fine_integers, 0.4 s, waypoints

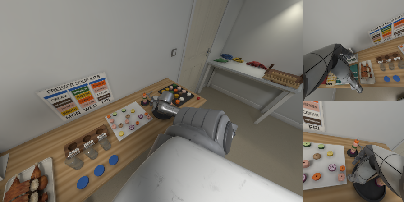R 389 -570 148, 22 19 -96, 67 -75 0, 22, tips 14 24 134, 17 79 135, 6 47 80, -11 44 71. L 473 118 636, 0 0 -100, -100 0 0, 104, tips 9 10 133, 25 -112 135, 6 -113 135, -11 -113 131. Base. Head -59 43. Camera 96 -73 765, 37 -63 -68, -86 -51 0
38930,-56967,14825,-28123,-10755,-4195,2235,1423,2417,13412,1651,7867,13522,636,4678,7996,-1074,4359,7068,47325,11784,63566,22220,-22202,-43,10370,876,994,13308,2488,-11246,13485,649,-11255,13531,-1133,-11321,13129,0,0,0,-10323,7512

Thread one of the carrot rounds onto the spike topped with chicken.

45670,-45945,5412,-28082,-10771,-4223,2622,1413,2158,13412,1686,8018,13521,629,4725,7941,-1074,4359,7171,47339,11831,63550,22213,-22198,-28,10370,876,994,13308,2488,-11246,13485,649,-11255,13531,-1133,-11321,13129,-6,12,3,-10318,7512
